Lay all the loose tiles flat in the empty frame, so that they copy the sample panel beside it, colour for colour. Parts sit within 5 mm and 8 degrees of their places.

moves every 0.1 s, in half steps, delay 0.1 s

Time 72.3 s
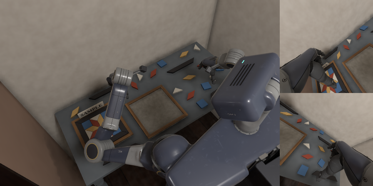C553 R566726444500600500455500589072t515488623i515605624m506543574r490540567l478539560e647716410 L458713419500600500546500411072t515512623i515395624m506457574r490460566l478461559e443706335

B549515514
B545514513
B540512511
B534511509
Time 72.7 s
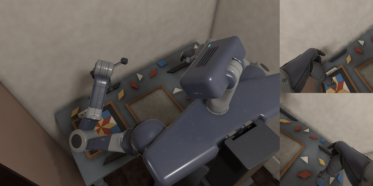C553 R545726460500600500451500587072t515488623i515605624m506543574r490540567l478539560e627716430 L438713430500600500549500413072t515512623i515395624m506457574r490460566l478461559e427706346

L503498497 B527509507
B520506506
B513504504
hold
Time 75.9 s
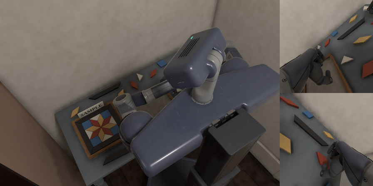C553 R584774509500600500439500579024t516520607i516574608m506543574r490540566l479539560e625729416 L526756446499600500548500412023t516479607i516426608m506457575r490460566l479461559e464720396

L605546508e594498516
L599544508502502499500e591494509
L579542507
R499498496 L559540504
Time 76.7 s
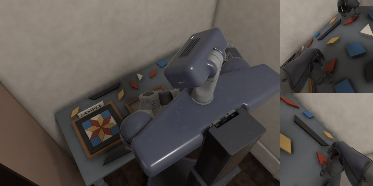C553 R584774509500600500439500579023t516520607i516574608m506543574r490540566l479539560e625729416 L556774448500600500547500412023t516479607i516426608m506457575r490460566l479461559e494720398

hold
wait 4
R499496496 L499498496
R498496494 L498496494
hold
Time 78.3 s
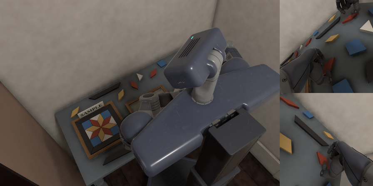C553 R584774509500600500439500579023t516520607i516574608m506543574r490540566l479539560e625729416 L555779448500600500547500412023t516479607i516426608m506457575r490460566l479461559e494722397

L499510498t500499500
L499506496500500500500t500497499i500503499m500500499r500500499
Lt500498500i500502500m500500499r500500499
Lt500497499i500503499
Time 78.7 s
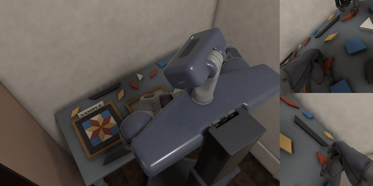C553 R584774509500600500439500579023t516520607i516574608m506543574r490540566l479539560e625729416 L555781448500600500547500412021t516478606i517427607m506457574r490460566l479461559e495723396

Lt501495499i501504499m500500497r500500497l500500498
Lt501493498i501506498m500500497l501500497
Li501506498m500500497r500500497
Lt501494499m500500497r500500497l501499497
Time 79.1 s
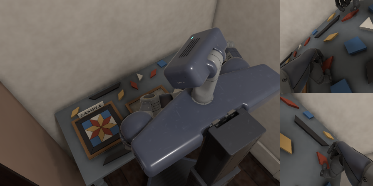C553 R584774509500600500439500579023t516520607i516574608m506543574r490540566l479539560e625729416 L555781448500600500547500412017t517475606i517430607m506456571r490460563l479461557e495723396

Lt501493498i501506498m500500497r500500497
L499496498i501507498m500500497l500500498
L499492498m500500497r500500497l500500498
L499484498t500493498m500500497l500500498
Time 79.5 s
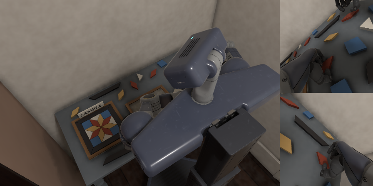C553 R584774509500600500439500579023t516520607i516574608m506543574r490540566l479539560e625729416 L555781448500600500547500412017t517475606i517430607m506456568r490460560l479461555e495723396

L501478497
L499484498m500500497r500499498l500499498
hold
L499498498
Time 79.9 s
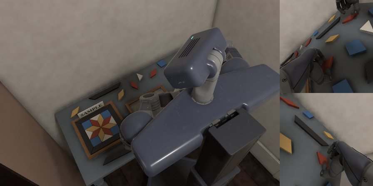C553 R584774509500600500439500579023t516520607i516574608m506543574r490540566l479539560e625729416 L555778448500600500547500412017t517475607i517430607m506456564r490460558l479460552e494722397

Lt500492497i501508498m500499499r499499499l500499499
hold
hold
L493482494r500498499e492490507
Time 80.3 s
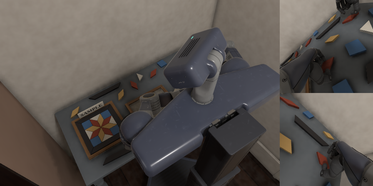C553 R584774509500600500439500579023t516520607i516574608m506543574r490540566l479539560e625729416 L555778448500600500547500412017t517475607i517430608m506456563r490459556l478459551e494722397

L485468488
L459464477
L433470463501498497500
L412480452e408526481
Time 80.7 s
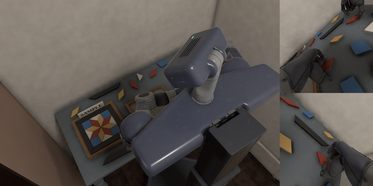C553 R584774509500600500439500579023t516520607i516574608m506543574r490540566l479539560e625729416 L549772445500600500547500412017t517475607i517430608m506455563r490457556l478459551e489721398

L401492445501498497500e401530469
L396498443499496498500e400532454
L396500443499496498500e403528445
L397500442502498499500e403522436
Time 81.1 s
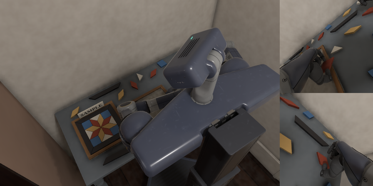C553 R584774509500600500439500579023t516520607i516574608m506543574r490540566l479539560e625729416 L528770434503600501549500413017t517475607i517430608m506455563r490457556l478459551e467728391

L397500442502498499500e404516427
L399500446e409506423
L404504448499498498500e415496421
L421508455e429490428
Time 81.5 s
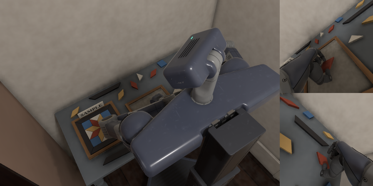C553 R584774509500600500439500579023t516520607i516574608m506543574r490540566l479539560e625729416 L506770422504600503550500414017t517475607i517430608m506455563r490457556l478459551e446732375

L437514464500498500500e444486442
L459518477
L478518487
L492512495
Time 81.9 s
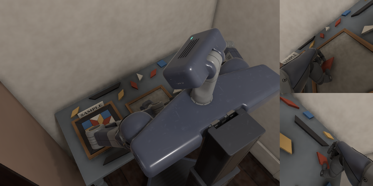C553 R584774509500600500439500579023t516520607i516574608m506543574r490540566l479539560e625729416 L494773416505600503551500414017t517475607i517430608m506455563r490457556l478459551e434729362

L497504497
hold
hold
hold
L499504498504496492500
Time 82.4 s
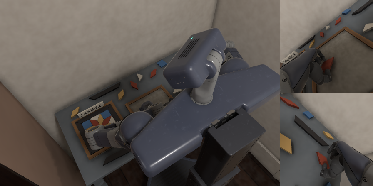C553 R584774509500600500439500579023t516520607i516574608m506543574r490540566l479539560e625729416 L494774416505600503551500414017t517475607i517430608m506455563r490457556l478459551e433729360

L499510498508494486500
L499512496505496490500
L499514496
L499512498
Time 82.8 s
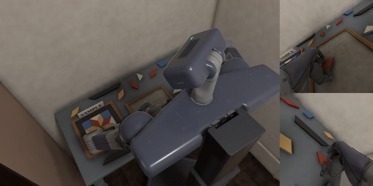C553 R584774509500600500439500579023t516520607i516574608m506543574r490540566l479539560e625729416 L494777416511599506554499416017t517475607i517430608m506455563r490457556l478459551e432729356

L500508500502500499500
L499504498
Lt500494498i501506498
Lt500498499i500502499
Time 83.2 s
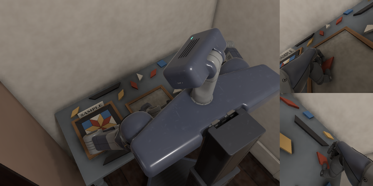C553 R584774509500600500439500579023t516520607i516574608m506543574r490540566l479539560e625729416 L494778416511599507554500416017t517475607i517430608m506455563r490457556l478459551e432730355

Lt500501500i500499500
Lt500502500i500498500
Lt500502500i500497500
Lt500502500
L499500498i500499500m500501504r500501502l500501502
Lt500501500m500500506r500502506l501502505
Lt500501500m500500506r500501505l500501504
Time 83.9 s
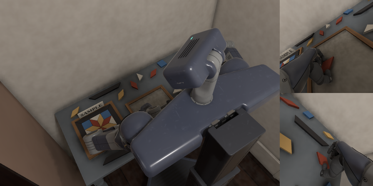C553 R584774509500600500439500579023t516520607i516574608m506543574r490540566l479539560e625729416 L494779416511599507554499416020t517477607i517427607m506456563r490457556l478459551e431730355

Lm500500506r500501503l500501503
Lm500500505r500500502l500500502
L501496497m500501504r500500502
L499482498m500500503r500500502l501500502
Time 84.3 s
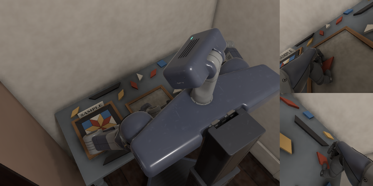C553 R584774509500600500439500579023t516520607i516574608m506543574r490540566l479539560e625729416 L494779416511599507554499416021t517478607i517428607m506456571r490459561l478460556e431730355

L495462498500498500500r500500502
L480438499499492503500r500500502l500500502e495490510
L462424501499486503500t500502500i500499500r500500502l500500502e490484508
L427438506499482503500e474478482
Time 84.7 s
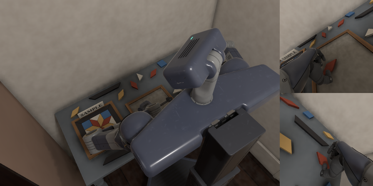C553 R584774509500600500439500579023t516520607i516574608m506543574r490540566l479539560e625729416 L492771416511599507556499417021t517478607i517428607m506456574r490459564l479461558e431729356

L397462511499478503500r500501501e462472454
L383482512499476503500r500501501e461472442
R499496498 L378494511497474503500e469474441
L380500510497472503500e477478449
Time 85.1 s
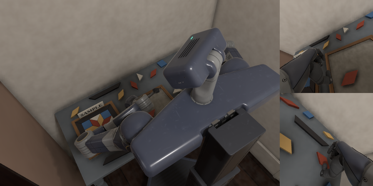C553 R584774509500600500439500579023t516520607i516574608m506543574r490540566l479539560e625729416 L472761418508599507569500427023t517480607i517427608m506456574r490460565l478461559e424723348

L381500512497472503500e482480458
L381498512497472503500e486484467
L378498511497470503500e490484478
L381500512497470503500e491486486
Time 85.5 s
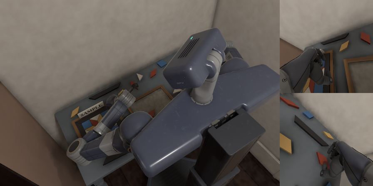C553 R584774509500600500439500579023t516520607i516574608m506543574r490540566l479539560e625729416 L446761421505600506582499443023t517480607i517427608m506456574r490460566l478461559e420719339

L381500512497470503500e490484497
L381498512497470503500e491484503
L381498512497472503500e491482510
L381498512497474503500e491480516
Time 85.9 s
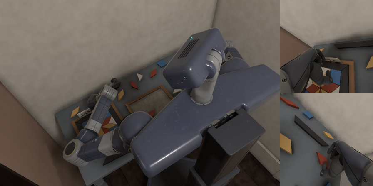C553 R584774509500600500439500579023t516520607i516574608m506543574r490540566l479539560e625729416 L419761424502600503593499463023t517480607i517427608m506456574r490460566l478461559e418715337

L381500512499474503500e492480524
L385508511498476501500e494484530
L391518511499478503500e498490535
L420538508499482503500e504500535
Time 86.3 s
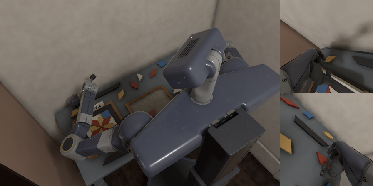C553 R584774509500600500439500579023t516520607i516574608m506543574r490540566l479539560e625729416 L393762427501600501598499482023t517480607i517427608m506456574r490460566l478461559e416711342

L451552505499488503500
L477552502499492503500
L493538498
L499520498501498502500
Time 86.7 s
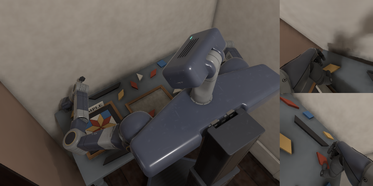C553 R584774509500600500439500579023t516520607i516574608m506543574r490540566l479539560e625729416 L380772429501600500600499493023t517480607i517427608m506456574r490460566l478461559e418713348

hold
hold
hold
hold
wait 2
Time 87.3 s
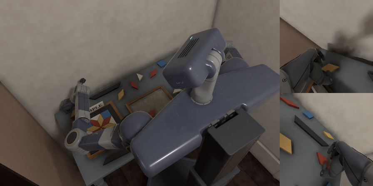C553 R584774509500600500439500579023t516520607i516574608m506543574r490540566l479539560e625729416 L379774429500600500600500494023t517480607i517427608m506456574r490460566l478461559e419714349

L504500499
hold
hold
hold
L500510496
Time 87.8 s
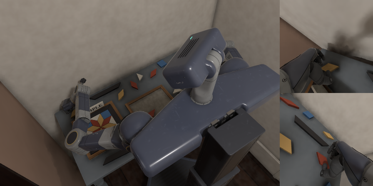C553 R584774509500600500439500579023t516520607i516574608m506543574r490540566l479539560e625729416 L380775429500600500600500494023t517480607i517427608m506456574r490460566l478461559e419714349

L500522496
L500524496
L500520496
L500514496
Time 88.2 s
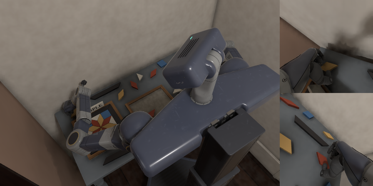C553 R584774509500600500439500579023t516520607i516574608m506543574r490540566l479539560e625729416 L380779428500600500600500494023t517480607i517427608m506456574r490460566l478461559e420716349

L501510497t500499500
L502506499t500497499i500503499m500500499
Lt500498500i500502500m500501500
L499500498t500497499i500503499m500500499
